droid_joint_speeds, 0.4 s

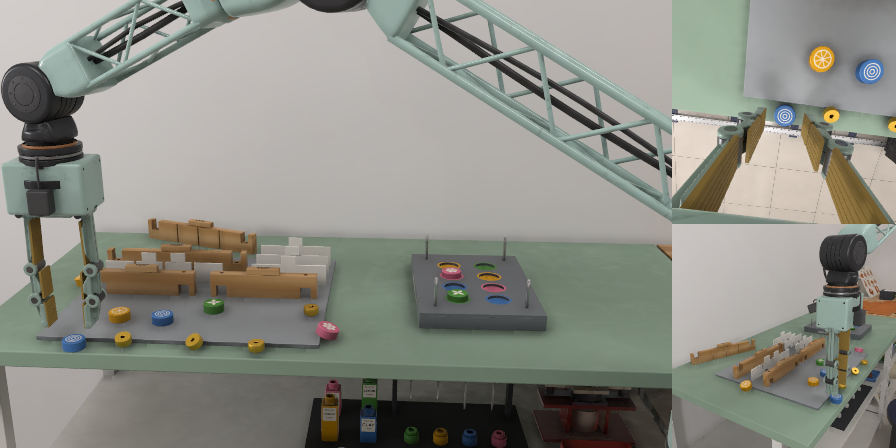R joints -24 54 62 0 64 -102, 932 411 66, -1 0 -100, -80 -60 1, 54. Torso joints 22. Base. Camera -81 958 530, 62 -73 -29, -76 -65 0

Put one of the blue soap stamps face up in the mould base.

[0.00, 0.01, 0.02, 0.00, -0.03, 0.00, 0.69, 0.000, 0.000, 0.000, 0.000]
